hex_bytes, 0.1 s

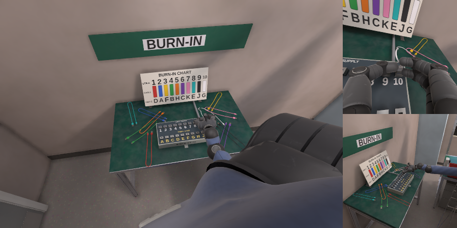R 225 857 677, 5 52 85, 98 -19 6, 3, tips 0 -15 159, 15 8 158, -15 15 162. Base. Head -35 50. Camera 952, 0 77 64, 100 0 0

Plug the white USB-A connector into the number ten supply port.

7F87FF80282883F806FFF800800800800800800800800800800800800800800
